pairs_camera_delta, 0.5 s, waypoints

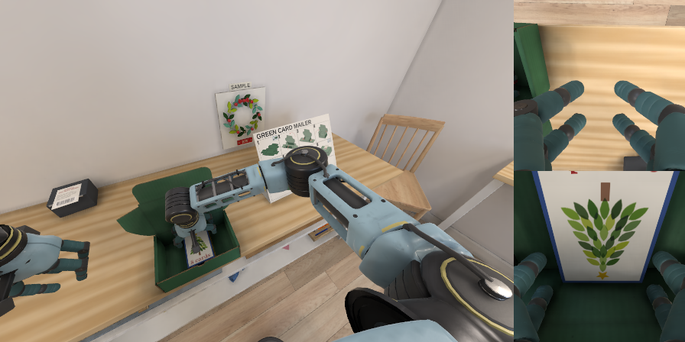R -207 210 583, -12 59 80, -90 28 -34, 98, tips 18 -57 131, 19 57 131, -19 57 131, -19 -57 131. L -395 212 357, -7 68 73, -88 30 -36, 27, tips 19 21 131, 19 -22 131, -19 -21 131, -19 22 131. Base. Camera 1381, 0 -77 -64

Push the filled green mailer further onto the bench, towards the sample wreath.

R: position x=-13 y=-21 z=+13 rotation rx=+0.3 ry=-0.8 rz=-0.4 thumb thumb_x=+0 thumb_y=-1 thumb_z=+0 index index_x=+0 index_y=+0 index_z=+0 middle middle_x=+0 middle_y=+0 middle_z=+0 ring ring_x=+0 ring_y=+0 ring_z=+0 | L: position x=+0 y=+0 z=+0 rotation rx=+0.0 ry=+0.0 rz=+0.0 thumb thumb_x=+0 thumb_y=+0 thumb_z=+0 index index_x=+0 index_y=+0 index_z=+0 middle middle_x=+0 middle_y=+0 middle_z=+0 ring ring_x=+0 ring_y=+0 ring_z=+0 | base forward=+0 left=+0 turn_left=+0.0
